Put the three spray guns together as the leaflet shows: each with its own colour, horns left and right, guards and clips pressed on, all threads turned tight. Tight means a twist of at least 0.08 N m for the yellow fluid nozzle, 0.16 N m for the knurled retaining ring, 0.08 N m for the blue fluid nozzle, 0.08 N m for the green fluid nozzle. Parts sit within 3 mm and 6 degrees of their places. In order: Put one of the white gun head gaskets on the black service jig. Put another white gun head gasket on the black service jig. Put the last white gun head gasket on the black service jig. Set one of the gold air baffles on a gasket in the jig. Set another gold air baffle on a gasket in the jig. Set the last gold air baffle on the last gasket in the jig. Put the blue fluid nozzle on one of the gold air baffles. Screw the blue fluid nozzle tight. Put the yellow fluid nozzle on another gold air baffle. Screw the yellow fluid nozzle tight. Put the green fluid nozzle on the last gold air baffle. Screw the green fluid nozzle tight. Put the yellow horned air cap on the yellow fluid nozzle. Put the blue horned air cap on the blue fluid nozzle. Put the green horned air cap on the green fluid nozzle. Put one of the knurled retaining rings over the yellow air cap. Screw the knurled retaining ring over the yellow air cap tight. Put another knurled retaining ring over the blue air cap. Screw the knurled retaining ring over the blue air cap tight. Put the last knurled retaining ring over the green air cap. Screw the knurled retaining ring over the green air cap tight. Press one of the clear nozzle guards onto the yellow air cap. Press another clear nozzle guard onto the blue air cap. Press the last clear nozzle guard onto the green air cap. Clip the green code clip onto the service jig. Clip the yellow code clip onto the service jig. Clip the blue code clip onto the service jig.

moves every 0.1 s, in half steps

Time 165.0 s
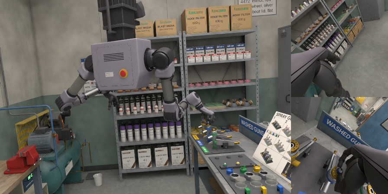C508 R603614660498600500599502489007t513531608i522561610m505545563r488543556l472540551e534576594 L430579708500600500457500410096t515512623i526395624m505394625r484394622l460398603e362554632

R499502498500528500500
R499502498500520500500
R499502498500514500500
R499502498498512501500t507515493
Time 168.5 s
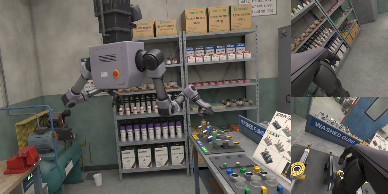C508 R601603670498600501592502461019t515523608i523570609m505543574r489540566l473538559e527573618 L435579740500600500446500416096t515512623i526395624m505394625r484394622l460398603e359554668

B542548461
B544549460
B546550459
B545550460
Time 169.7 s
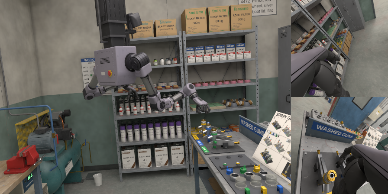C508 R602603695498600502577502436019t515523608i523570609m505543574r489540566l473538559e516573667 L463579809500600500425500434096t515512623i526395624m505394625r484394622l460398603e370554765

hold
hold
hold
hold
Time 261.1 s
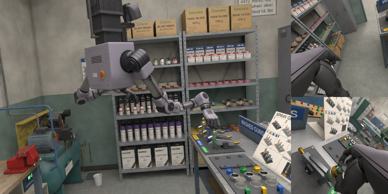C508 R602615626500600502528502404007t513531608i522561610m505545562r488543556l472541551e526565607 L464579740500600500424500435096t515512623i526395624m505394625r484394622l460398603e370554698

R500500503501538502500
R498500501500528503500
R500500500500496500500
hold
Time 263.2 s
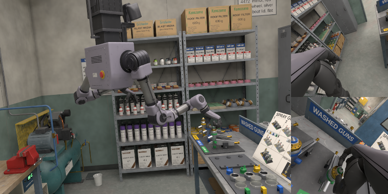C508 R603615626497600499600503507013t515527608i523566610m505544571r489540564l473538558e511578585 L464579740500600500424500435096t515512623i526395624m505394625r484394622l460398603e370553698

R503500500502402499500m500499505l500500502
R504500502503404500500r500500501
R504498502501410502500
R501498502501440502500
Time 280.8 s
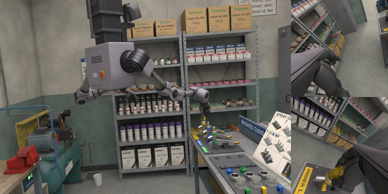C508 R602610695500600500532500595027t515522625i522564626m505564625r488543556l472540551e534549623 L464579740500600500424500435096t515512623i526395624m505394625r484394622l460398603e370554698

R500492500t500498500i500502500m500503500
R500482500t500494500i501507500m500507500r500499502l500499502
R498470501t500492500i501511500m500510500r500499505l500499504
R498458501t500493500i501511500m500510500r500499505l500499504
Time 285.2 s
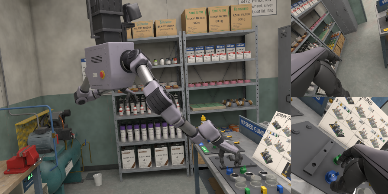C508 R597636535500600501600500502048t515515625i523578626m505578625r489540566l473538560e512542501 L464579740500600500424500435096t515512623i526395624m505394625r484394622l460398603e371554698

R500538503
R500532500498500501500
R500526500
R500518500
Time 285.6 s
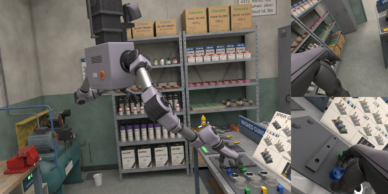C508 R596642536499600500600501502048t515515625i523578626m505578625r489540566l473538560e509551506 L464579740500600500424500435096t515512623i526395624m505394625r484394622l460398603e371554698

R500512500
hold
hold
hold
Rt500502500i500497500m500498500
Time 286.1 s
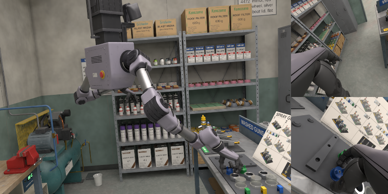C508 R597643536499600500600501502048t515515625i523578626m505578625r489540566l473538560e508552507 L464579740500600500424500435096t515512623i526395624m505394625r484394622l460398603e371554698

Rt500506500i499494500m500495500
hold
Rt500505500i499493500m500495500
Rt500505500i499493500m500495500
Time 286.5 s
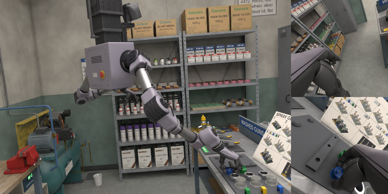C508 R597643536499600500600501502036t515521625i523571626m505573625r489540566l473538560e508552507 L464579740500600500424500435096t515512623i526395624m505394625r484394622l460398603e370554698

Rt500505499i499493499m500495500
Rt500505499i499493499m500495500
Rt500505500i499494500m500495500
Rt500499500i500499500m500495500
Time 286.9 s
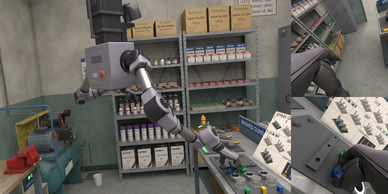C508 R597643536499600500600501502026t514524624i522565626m505566625r489540566l473538560e508552507 L464579740500600500424500435096t515512623i526395624m505394625r484394622l460398603e370553698

Rm500495500
Ri500501499m500495500
Rt501508499i500495499m500499499
Rt501514498i499493499m500498499r500500497l500500497
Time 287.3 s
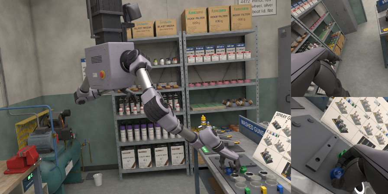C508 R597643536499600500600501502026t515523624i522564625m505563626r489540566l473538560e508552507 L464579740500600500424500435096t515512623i526395624m505394625r484394622l460398603e370554698

Rt501510498i500495499m500500499
R500498500t501510498i500494499m500497499r500500497
R500494500t501511498i499493498m500496498r500500497l500500498
R500486500500500497500l500500498
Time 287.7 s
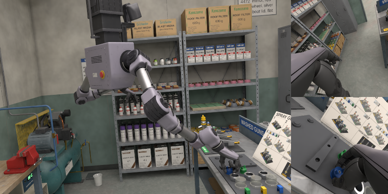C508 R596643536499600500600501502024t515525624i522564626m505564625r489540562l473538556e508552507 L464579740500600500424500435096t515512623i526395624m505394625r484394622l460398603e370554698

R500474500t501511498i499492498r500500497l500500498
R500464503t501512497r500501497l500500498
R503458523500504500500l500501498
R503454549500510500500r500501497l500501498
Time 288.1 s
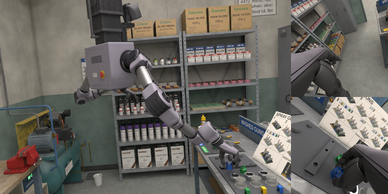C508 R597635538501600500600499501024t514525624i522564626m505564625r488541559l473538554e511545503 L464579740500600500424500435096t515512623i526395624m505394625r484394622l460398603e370553698

R504452573500512500500t502512497m500495498r500501498l500501498
R505452588500514500500t502513497i499491497l500501498
R507452596501516502500t502515497m500494498r500501499
R505452603501518502500i499490497r500501499l500501499
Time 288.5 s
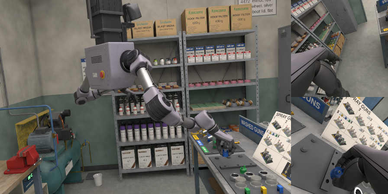C508 R598625556501600501599499489024t514525624i522564626m505564625r488542556l472539551e511553509 L464579740500600500424500435096t515512623i526395624m505394625r484394622l460398603e371554698

R505456600498516501500t502515496
R506456602498516501500
R508458601500516500500
R507460599500518500500
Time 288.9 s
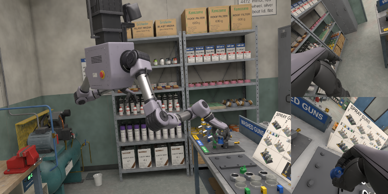C508 R599615578500600500597500477023t514525624i522564626m505564625r488543556l472540551e509571533 L464579740500600500424500435096t515512623i526395624m505394625r484394622l460398603e371554698

R505462598500518500500
R507462599500516500500
R508464601498516501500
R507468599498516501500
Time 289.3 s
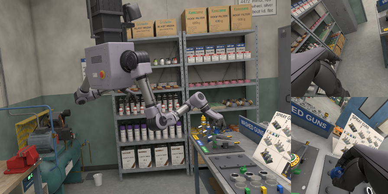C508 R600607599500600500593500465023t514525624i522564626m505564625r488543556l472540551e510580565 L464579740500600500424500435096t515512623i526395624m505394625r484394622l460398603e371554698

R508470601500516500500
R508472601500516500500
R508478603499516498500
R507482609500518500500
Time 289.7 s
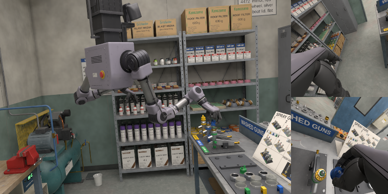C508 R602600622500600500588500453023t514525624i522564626m505564625r488543556l472540551e513576593 L464579740500600500424500435096t515512623i526395624m505394625r484394622l460398603e371554698

R507490609500518500500
R508494608502516499500
R505498610502516499500
R504504606500516500500
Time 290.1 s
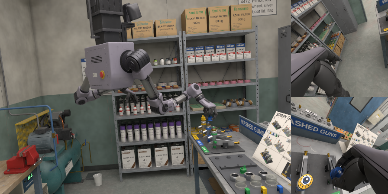C508 R603599646500600500581500442023t514525624i522564626m505564625r488543556l472540551e517565614 L464579740500600500424500435096t515512623i526395624m505394625r484394622l460398603e371554698

R503510584500512500500
R501518560502510499500
R499526531
R500526510
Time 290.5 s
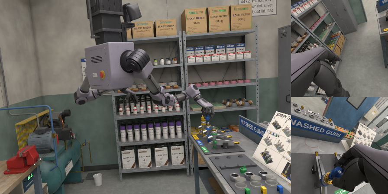C508 R603602660501600500577499436023t514525624i522564626m505564625r488543556l472540551e521557623 L464579740500600500424500435096t515512623i526395624m505394625r484394622l460398603e371554698

R500518497
R500506497
hold
hold
R500502500498502501500
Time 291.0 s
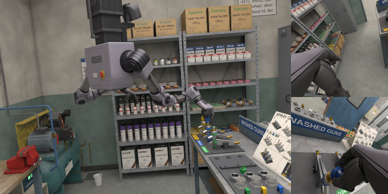C508 R603605660501600500577500436023t514525624i522564626m505564625r488543556l472540551e521557623 L464579740500600500424500435096t515512623i526395624m505394625r484394622l460398603e370554698

R501506502500506503500
R501508502500506503500
R501510502500504500500
R500510500
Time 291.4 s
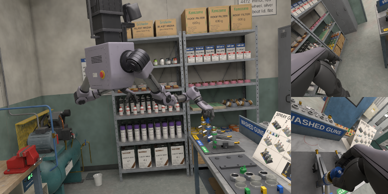C508 R603606661500600500574500433023t514525624i522564626m505564625r488543556l472540551e523555624 L464579740500600500424500435096t515512623i526395624m505394625r484394622l460398603e370554698

R500510500
R500510500
R500510500
R500508500
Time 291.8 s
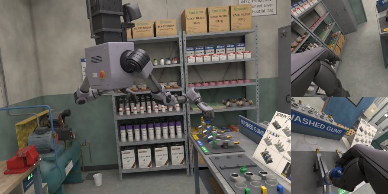C508 R603609661500600500574500433023t514525624i522564626m505564625r488543556l472540551e523555624 L464579740500600500424500435096t515512623i526395624m505394625r484394622l460398603e370554698

R500510500
R500510500
R500510500
R500500500
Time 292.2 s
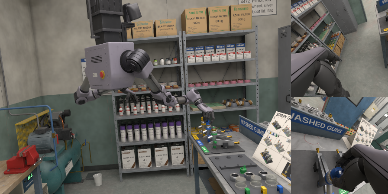C508 R603610661500600500574500433023t514525624i522563626m505563625r488543556l472540551e523555624 L464579740500600500424500435096t515512623i526395624m505394625r484394622l460398603e370553698

hold
hold
hold
hold
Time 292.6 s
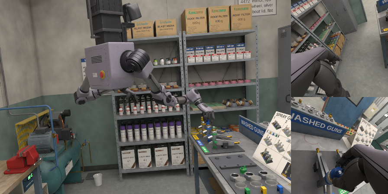C508 R603610660500600500574500433023t514525624i522563626m505563625r488543556l472540551e523555624 L464579740500600500424500435096t515512623i526395624m505394625r484394622l460398603e370554698

hold
Rt503512498i499492498m500496499
R498502501t501505499i500497499m500499499
Rt499500500i500501500m500501500
R500502500t499499500
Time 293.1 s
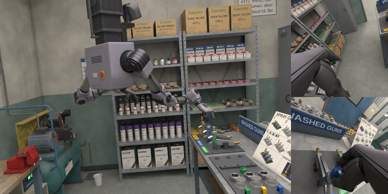C508 R603610661500600500574500433025t514524624i522564626m505564625r488543556l472540551e523555624 L464579740500600500424500435096t515512623i526395624m505394625r484394622l460398603e370553698

Rm500501500
R500498500t500499500i500501500m500501500
R500490500t500498500i500503500m500503500
R500482500t501494500i501508500m500507500r500499502l500499502
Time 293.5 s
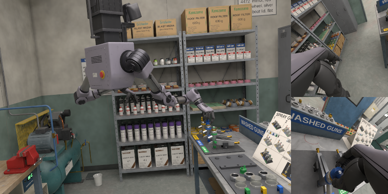C508 R603609661500600500574500433029t514523624i522566626m505566625r488543556l472540551e523555624 L464579740500600500424500435096t515512623i526395624m505394625r484394622l460398603e370554698

R500470500t501492500i501511500m500510500r500499505l500499504
R500460500t501492500i501510500m500510500r500499505l500499504
R500450500t501496500r500499506l500499505
R500444497t501500500r500499505l500499504
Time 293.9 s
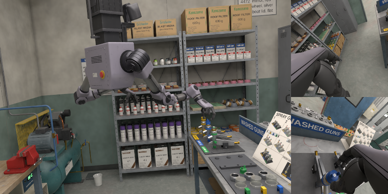C508 R603601661500600500574500433048t515514624i523578626m505577625r488541561l473539556e522555624 L464579740500600500424500435096t515512623i526395624m505394625r484394622l460398603e370553698

R501452479t500501500r500499504l500499504
R502468458r500499503
R505486432
R507498418
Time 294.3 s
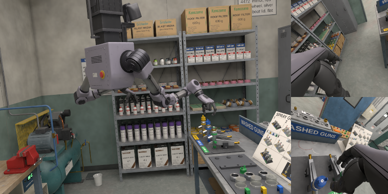C508 R604593652500600500574500433048t515515624i523578626m505578625r489540566l473538559e521559620 L464579740500600500424500435096t515512623i526395624m505394625r484394622l460398603e370553698

R507508403498498501500
R508516397
R507522393500498500500
R507524393
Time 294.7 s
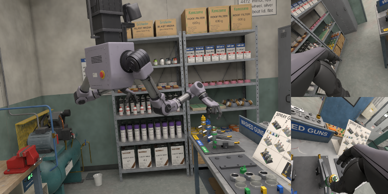C508 R606596630500600500575500434048t515515624i523578626m505578625r489540566l473538559e520569604 L464579740500600500424500435096t515512623i526395624m505394625r484394622l460398603e370553698

R508526394
R510528393
R508530394500498500500
R509534391
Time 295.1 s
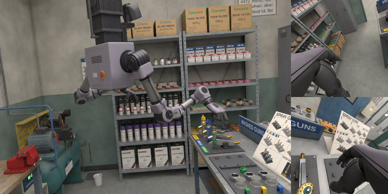C508 R608603607500600500576501435048t515515624i523578626m505578625r489540566l473538559e520576583 L464579740500600500424500435096t515512623i526395624m505394625r484394622l460398603e370553698

R510534393
R510534396
R509534399500498500500
R508536394
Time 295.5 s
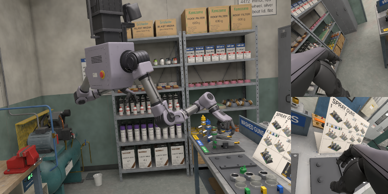C508 R610610584499600500577501436048t515515624i523578626m505578625r489540566l473538559e521576558 L464579740500600500424500435096t515512623i526395624m505394625r484394622l460398603e370553698

R510536393
R509536399
R508538400499498498500
R507540395
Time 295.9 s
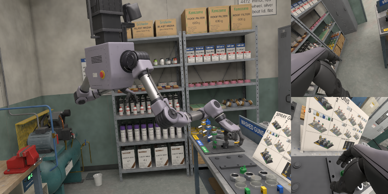C508 R612619561500600500577500436048t515515624i523578626m505578625r489540566l473538559e521568535 L464579740500600500424500435096t515512623i526395624m505394625r484394622l460398603e370553698

R508542400
R509542404500500500500
R507540418
R505536438
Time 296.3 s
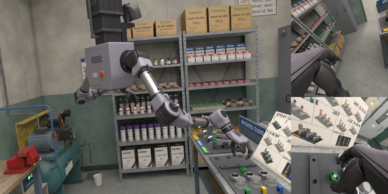C508 R614628540499600500577500437048t515515624i523578626m505578625r489540566l473538559e522560522 L464579740500600500424500435096t515512623i526395624m505394625r484394622l460398603e370553698

R501532469
R500528490
R500516500
hold
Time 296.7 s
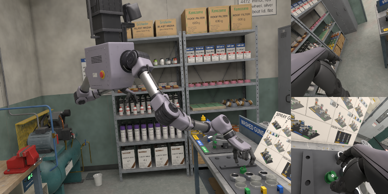C508 R614633536499600500577500437048t515515624i523578626m505578625r489540566l473538559e521561523 L464579740500600500424500435096t515512623i526395624m505394625r484394622l460398603e370554698

hold
R500500500500498500500
hold
hold
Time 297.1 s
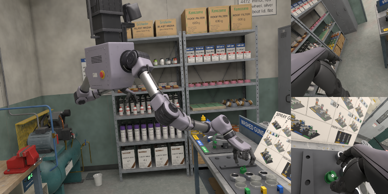C508 R614633536499600500578500437048t515515624i523578626m505578625r489540566l473538559e521561523 L464579740500600500424500435096t515512623i526395624m505394625r484394622l460398603e370554698

R500516503
R500532503
R500536503502502499500
R500532500
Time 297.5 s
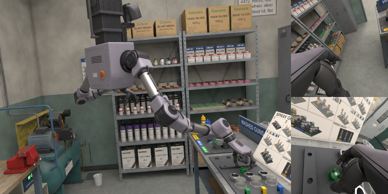C508 R614639536500600500578500437048t515515624i523578626m505578625r489540566l473538559e520564527 L464579740500600500424500435096t515512623i526395624m505394625r484394622l460398603e371554698

R500524500
R500518500
R500510500
hold
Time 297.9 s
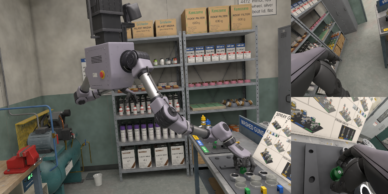C508 R614643536500600500577500437048t515515624i523578626m505578625r489540566l473538559e520566530 L464579740500600500424500435096t515512623i526395624m505394625r484394622l460398603e371554698

hold
hold
Rt500504500i500495500m500497500
Rt500505500i499494500m500495500
Rt500505500i499494499m500495500
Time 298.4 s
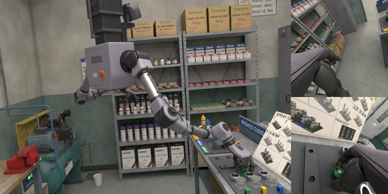C508 R614643536500600500577500437040t515519625i523574626m505575625r489540566l473538559e520566530 L464579740500600500424500435096t515512623i526395624m505394625r484394622l460398603e370554698

Rt500505500i499493499m500495500
Rt500504500i499494500m500495500
Rt500504500m500495500
Rt500505500i500496500m500495500
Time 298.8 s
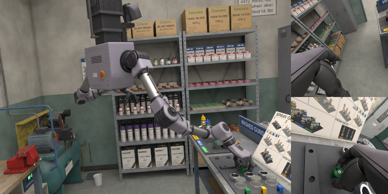C508 R614643536500600500577500437029t515524625i522567626m505569625r489540566l473538559e520566530 L464579740500600500424500435096t515512623i526395624m505394625r484394622l460398603e370553698

Rt500505500i499494500m500495500
Rt500502500m500495500
Rt500500499i500499500m500495500
Rt501505499i500497499m500499500
Rt501512497i500495498m500498498r500501498l500500499
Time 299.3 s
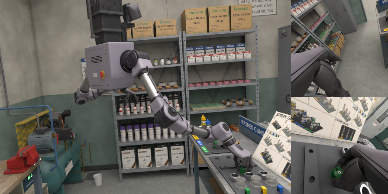C508 R614643536500600500577500437025t515524624i522565626m505564626r489540566l473538559e520566530 L464579740500600500424500435096t515512623i526395624m505394625r484394622l460398603e370554698

Rt501514497i499494498m500498498r500500497l500500497
Rm500497498r500500497
R500498500m500496499r500500497
R500492500498500501500t501511498i499493498r500500497l500500498
